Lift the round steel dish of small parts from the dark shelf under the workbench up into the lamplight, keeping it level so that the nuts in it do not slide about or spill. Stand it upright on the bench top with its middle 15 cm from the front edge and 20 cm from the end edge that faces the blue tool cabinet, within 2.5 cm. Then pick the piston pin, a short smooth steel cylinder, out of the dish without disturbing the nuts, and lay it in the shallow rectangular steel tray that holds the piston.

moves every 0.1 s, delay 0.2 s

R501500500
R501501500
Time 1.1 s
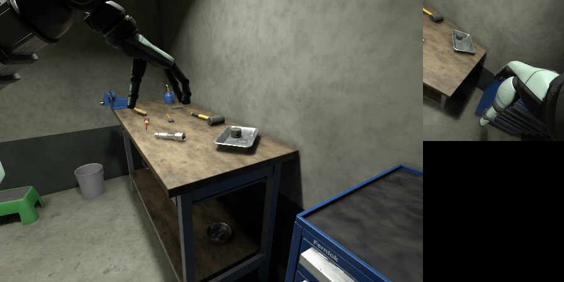C521 R473522378500600500587500550096t515488623i521606624m504606625r487607622e429483359

R501505500e500505500
R500511500e500512501
R500518500e500519500
R500525501e499525501
R501531501e500531500
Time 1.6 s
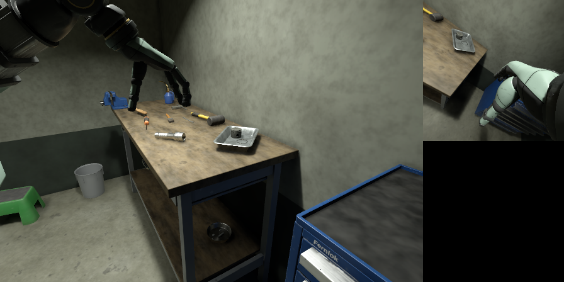C521 R473524378500600500587500550096t515488623i521606624m504606625r487607622e429485359

R501536500e500536500
R501537500e499536499
R501534500e500534500
R501533500e500533500
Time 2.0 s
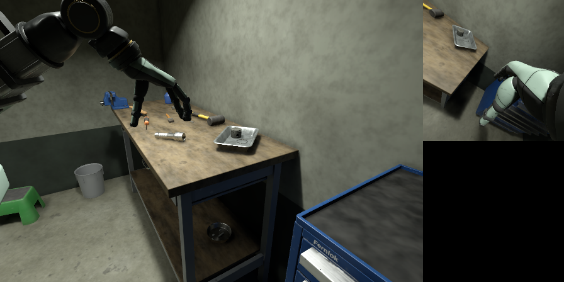C521 R473535378500600500587500550096t515488623i521606624m504606625r487607622e429497359

R501531500e500532500
R500531500e500532500
R500531500e500532500
R500531500e499531501
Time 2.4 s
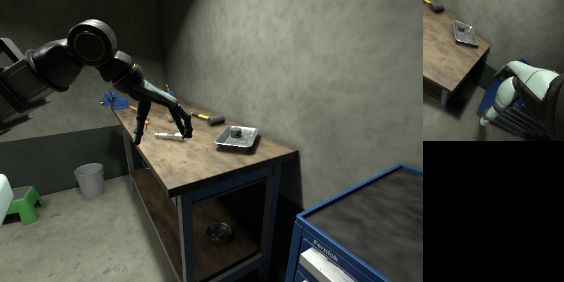C521 R473544378500600500587500550096t515488623i521606624m504606625r487607622e429504359

R501529500e500529500
R501528500e500529500
R501528500e500528500
R500528501e499528500
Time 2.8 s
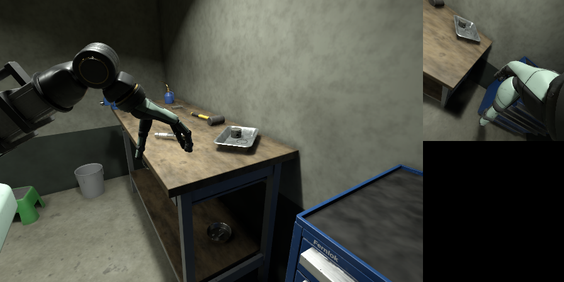C521 R473554378500600500587500550096t515488623i521606624m504606625r487607622e429514359

R500529501e499529501
R500529501e500530501
R501530500e500530500
R501529500e500529499
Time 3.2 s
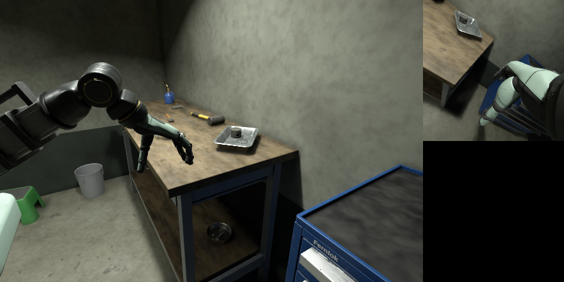C521 R473563378500600500587500550096t515488623i521606624m504606625r487607622e429523359

R501527500e501528500
R501523500e500524499
R501518500e501519500
hold
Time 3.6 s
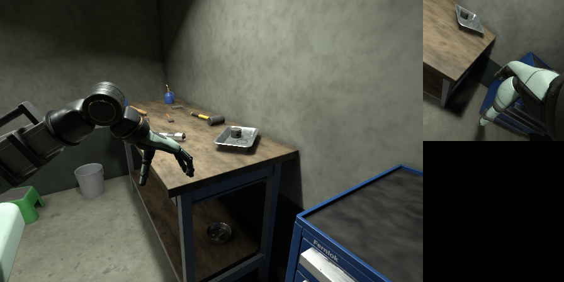C521 R473572378500600500587500550096t515488623i521606624m504606625r487607622e429532359

hold
R500502500
hold
hold
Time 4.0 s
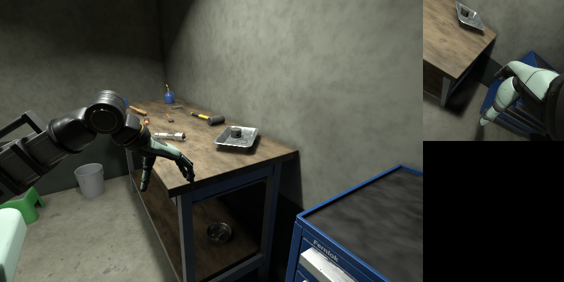C521 R473575378500600500587500550096t515488623i521606624m504606625r487607622e429536359

hold
R501501500e501502500
R501504500e501505501
R501510500e500510500
R500516500e500517500
R500523500e499523501
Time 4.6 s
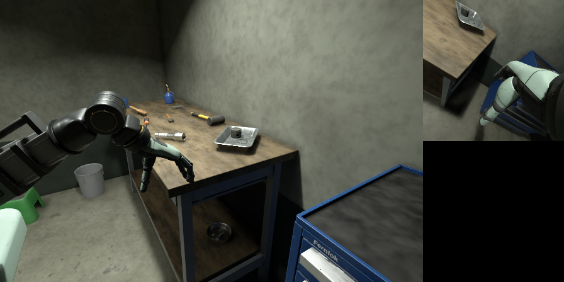C521 R473575378500600500587500550096t515488623i521606624m504606625r487607622e429537359

R500529500e499529500
R501535500e500534500
R501533500e499532500
R501532500e500532500
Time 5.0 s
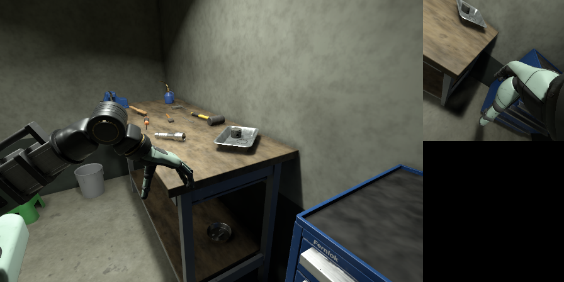C521 R473582378500600500587500550096t515488623i521606624m504606625r487607622e429543359

R500532500e499532501
R500532501e499532501
R500531501e499531501
R501529500e500529500
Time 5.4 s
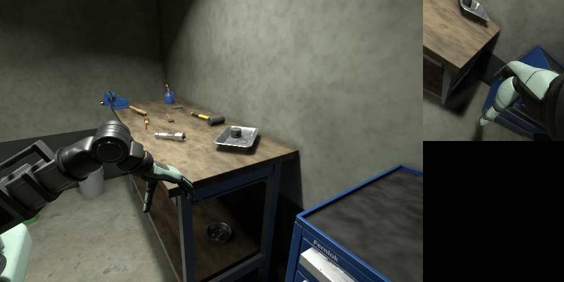C521 R473592378500600500587500550096t515488623i521606624m504606625r487607622e429553359

R501527500e500528500
R501529500e500530500
R500530500e500531500
R500532500e499532500
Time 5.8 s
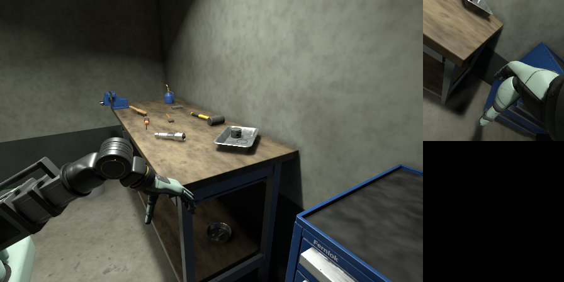C521 R473602378500600500587500550096t515488623i521606624m504606625r487607622e429563359

R500531500e500532500
R501532500e500533500
R501531500e500532500
R501532500e500532500
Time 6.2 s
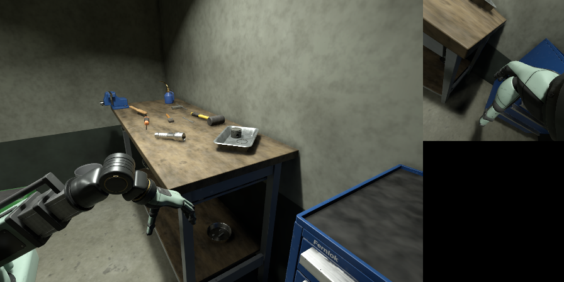C521 R473611378500600500587500550096t515488623i521606624m504606625r487607622e429572359

R500532500e499532500
R500530500e499530500
R500525500e500526500
R501519500e501520500
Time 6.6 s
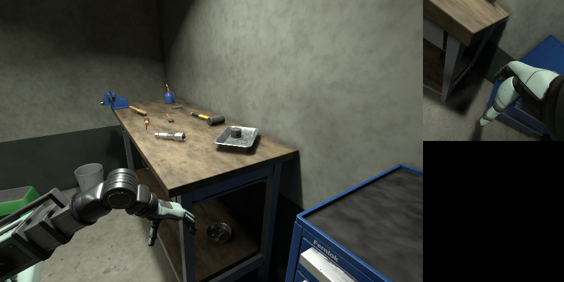C521 R473621378500600500587500550096t515488623i521606624m504606625r487607622e429582359

R501512500e501513500
hold
hold
hold
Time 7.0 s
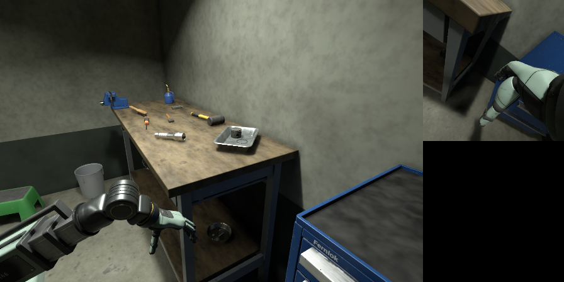C521 R473628378500600500587500550096t515488623i521606624m504606625r487607622e429589359

hold
R497508505500502501500t500502501i500498501m500498500r500498500
R494516511500505502500t500505501i500495501m500494500r500494500
R489530520500510503500t500509501i500491501m500491500r500491500
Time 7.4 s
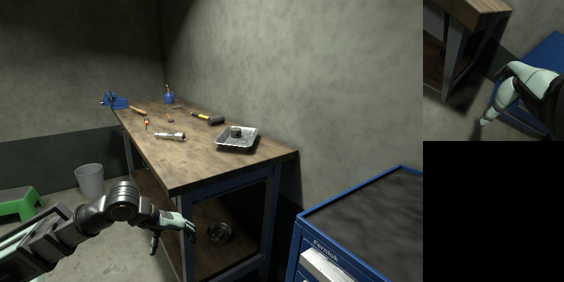C521 R473628378500600500587500550096t515488623i521606624m504606625r487607622e429590359

R485541527500514504500t500510501i500490501m500489500r500490500
R481551533500517505500t500511500i500490500m500489500r500489500
R479556537500519506500t500511500i500490500m500489500r500489500
R478559539501521507500t500511500i500490500m500489500r500489500
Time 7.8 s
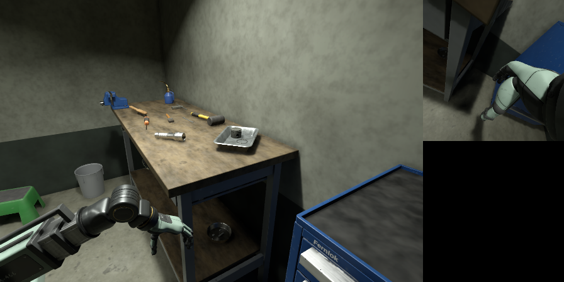C521 R469638384497600500591503541082t515498625i521595626m504596625r488596622e426595364

R478559540501522507500t500511500i500490500m500489500r500489500
R478559541502522507500t500511500i500489500m500489500r500489500
R479558542502523507500t500510500i500489500m500489500r500489500
R479557544503524507500t500510500i500489500m500489500r500489500
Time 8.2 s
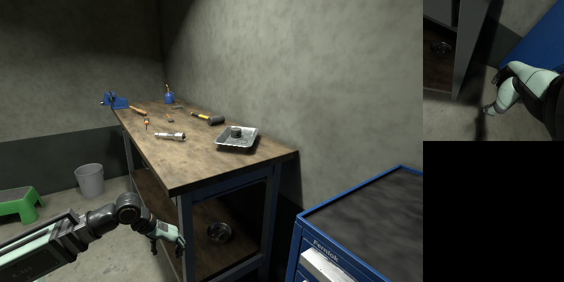C521 R462656396490599502598510519056t515511625i521582626m504582625r488582622e420609376

R480556545504526508500t500509500i500494500m500495500r500495500
R479555546505527508500t500503500i500494500m500495500r500495500
R480554547506529508500t500503500m500497500r500497500
R480552549506531508500t500502499i500497499m500498499
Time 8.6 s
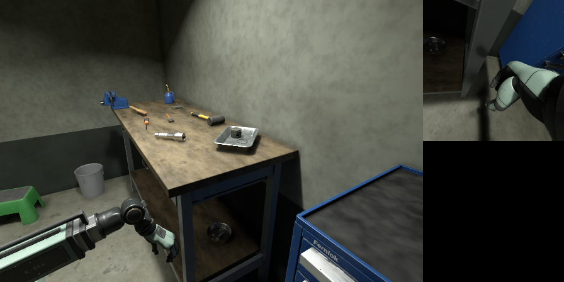C521 R455673410483598509598518494033t515523625i521571626m504571625r488571622e416621389

R481551551507533508500t500509498i500494498m500497499
R483548553509536508500t500502500i500500499m500499500
R486546555511538508500t500503500i500498500
R495543557512538507500t501505499i500498500m500498500
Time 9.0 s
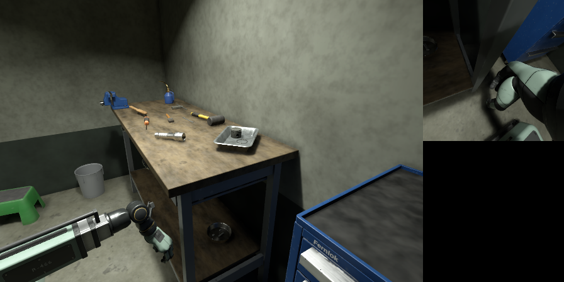C521 R449690426480596521590527465024t515528623i521565624m504568625r488568622e414633403

R505541558512537505500t500498500i500502501m500501500
R517539558511535504500m500501500
R528537556510532503500
R537535552510529502500t500498501i500501500
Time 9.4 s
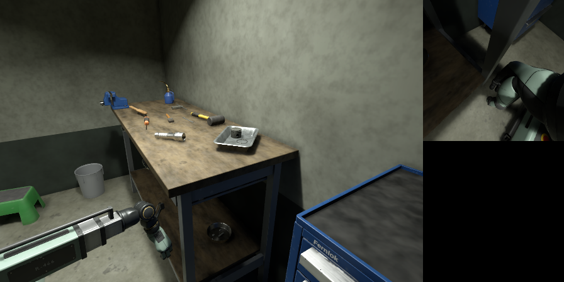C521 R448705446487590542564540434024t515528624i521567625m504568625r488568622e417646423

R544532549509525501500
R550529546508522500500
R554527543507520500500
R557526541506518499500
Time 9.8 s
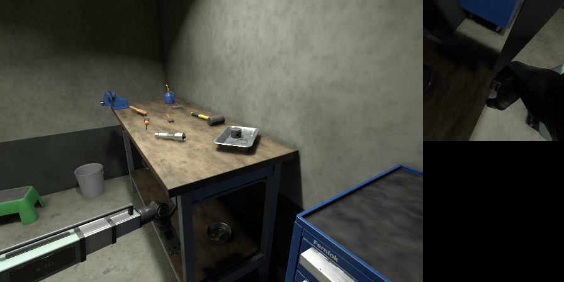C521 R459714461498586552545547424027t515526624i521568625m504568625r488568622e426653434

R559524539506517499500
R561523537505515499500
R562522535505514499500
R563521535504513498500
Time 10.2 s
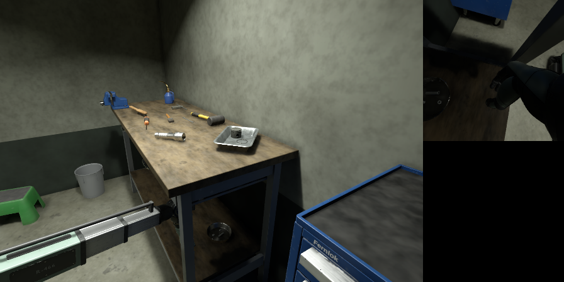C521 R479723475510582557528552420027t515526625i521568625m504568625r488568622e446663451

R563520534504512498500
R562519533504512498500
R559518531504511498500
R549515526503509498500
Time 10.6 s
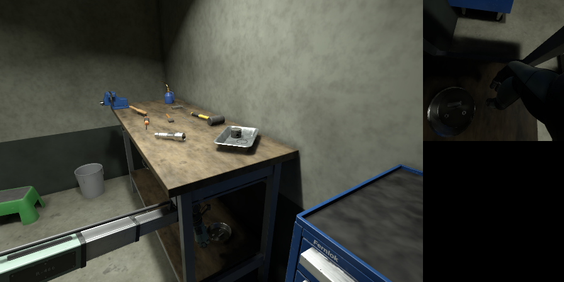C521 R499729486519579558518556419027t515526625i521568625m504568625r488568622e463669462

R537512520502507499500
R523507512
hold
R505501502
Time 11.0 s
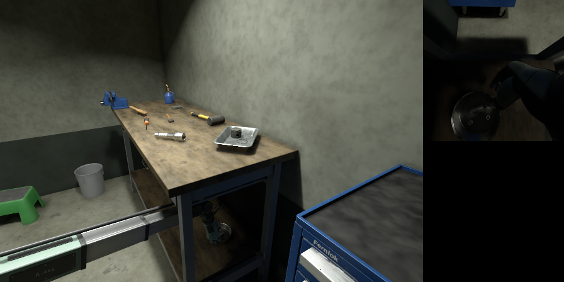C521 R512733494525577558512557419027t515526625i521568625m504568625r488568622e475674470

hold
hold
hold
R500506501
R499514502
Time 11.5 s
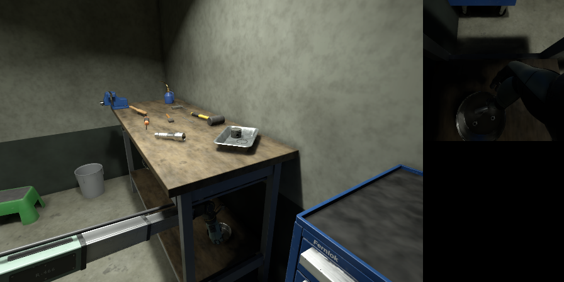C521 R513734494526577558511558419027t515526625i521568625m504568625r488568622e476674470

R499525505500501499500
R499532506
R499532506
R499528505
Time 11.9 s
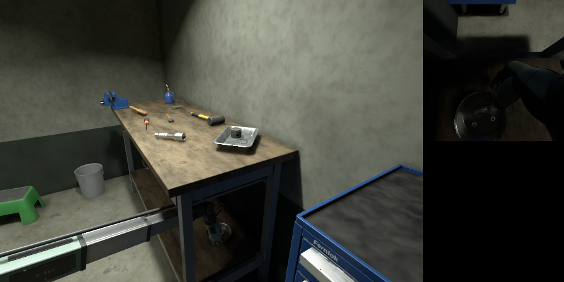C521 R513739495526577558511558419027t515526625i521568625m504568625r488568622e476680472

R499522504
R499517503
R499512502
hold
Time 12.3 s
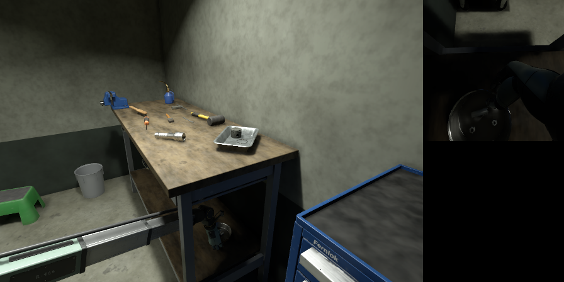C521 R513747497527577558511558419027t515526625i521568625m504568625r488568622e476686473

R500502500501500500500
hold
hold
hold
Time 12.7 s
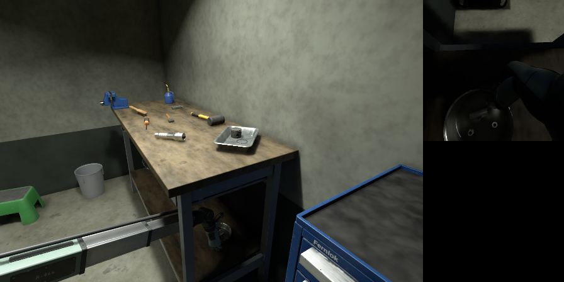C521 R513750497527577558511558419027t515526625i521568625m504568625r488568622e475689473

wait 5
Rt500504500i500497500m500497500r500496500
Rt500506500i500496500m500495500r500495500
Ri500495500r500495500
Rt500505500i500495500m500495500r500495500
